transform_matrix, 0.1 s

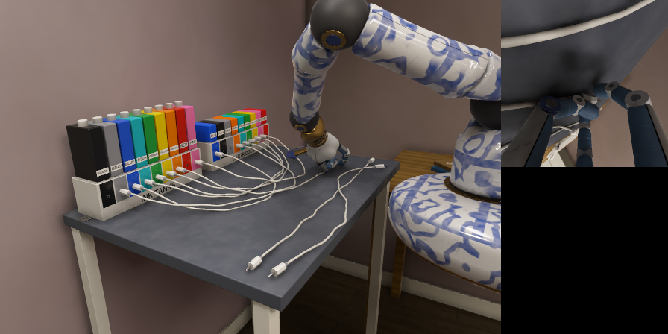R 463 -183 9, -1 -72 -69, -1 -69 72, 21, tips 0 11 124, 19 12 147, -19 11 147. Base. Camera 36 803 352, 57 -76 -31, -81 -59 -4
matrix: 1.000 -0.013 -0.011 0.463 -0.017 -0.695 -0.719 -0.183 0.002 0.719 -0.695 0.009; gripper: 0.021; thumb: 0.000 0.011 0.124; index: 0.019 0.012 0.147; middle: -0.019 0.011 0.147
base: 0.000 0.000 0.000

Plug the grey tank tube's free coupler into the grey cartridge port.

matrix: 1.000 -0.009 -0.012 0.463 -0.015 -0.686 -0.727 -0.182 -0.001 0.727 -0.686 0.006; gripper: 0.000; thumb: 0.000 0.003 0.126; index: 0.010 0.006 0.147; middle: -0.010 0.006 0.147
